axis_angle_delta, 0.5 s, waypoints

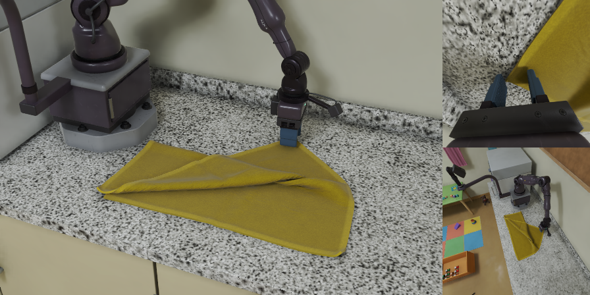R 443 92 22, 0 0 -100, 10 -99 0, 40. Camera 736 -1014 750, -33 76 -56, 92 39 -1

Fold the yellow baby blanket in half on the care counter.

position: 0.0 0.0 -0.9; gripper: 3.0
